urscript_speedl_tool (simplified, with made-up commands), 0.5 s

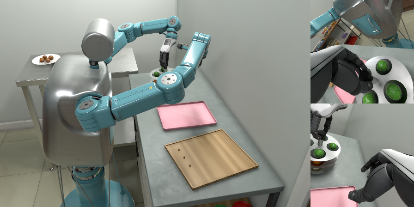R 179 562 1178, -19 98 9, 43 0 90, 37, tips 15 11 125, 15 82 125, 6 43 74. L 45 603 1361, 0 100 0, 38 0 93, 29, tips 15 -25 124, 21 -69 126, 4 -70 125. Base. Camera 793, -1 54 84, 100 2 0

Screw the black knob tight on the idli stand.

right: speedl(in_tool([0.000, 0.000, 0.000, 0.00, 0.00, 0.00]), a=5)
right: rq_move(156)
right: set_thumb([0.000, 0.000, 0.000])
right: set_index([0.000, 0.000, 0.000])
right: set_middle([0.000, 0.000, 0.000])
left: speedl(in_tool([-0.003, -0.003, 0.001, -0.02, 0.01, -1.91]), a=5)
left: rq_move(165)
left: set_thumb([0.000, 0.002, 0.000])
left: set_index([0.000, -0.003, 0.000])
left: set_middle([0.000, 0.000, 0.000])
set_base([0.000, 0.000, 0.000])
